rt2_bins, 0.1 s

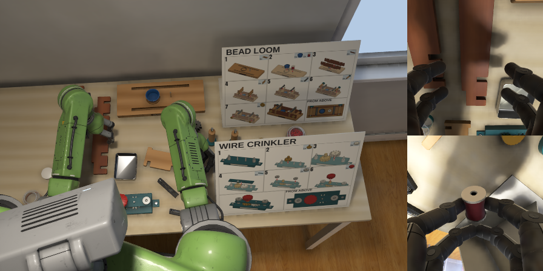R 421 -134 73, -24 -28 -93, 75 -66 0, 17, tips 18 -17 146, 18 17 146, -18 6 142, -18 -5 142. L 484 213 81, 0 0 -100, 14 -99 0, 70, tips 18 43 146, 18 -43 147, -18 -43 147, -18 43 147. Base. Camera -25 -194 1469, 37 4 -93, 12 -99 0

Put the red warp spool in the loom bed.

0 133 146 131 128 128 110 250 128 128 128 128 128 128 128 128 128 128 128 128 128 128 128 128 128 128 112 128 128 128 128 128 128 128 128 128 128 128 128 128 128 128
